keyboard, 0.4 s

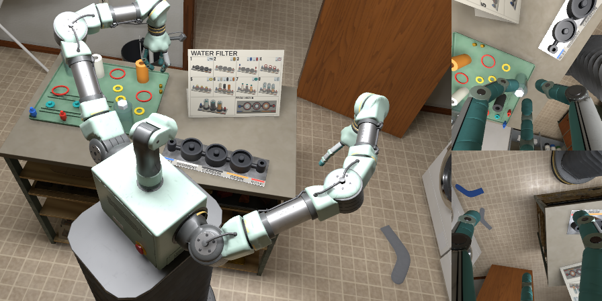R 489 1001 804, 0 100 0, -71 0 70, 142, tips 0 -82 147, 71 41 147, -71 41 147. L -158 974 1171, 0 100 0, 72 0 -70, 30, tips 0 23 146, 19 -11 146, -20 -11 147. Base. Camera 1321, 7 78 63, 100 -9 0

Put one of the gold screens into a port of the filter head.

R> w1 B 22 29 -10.7
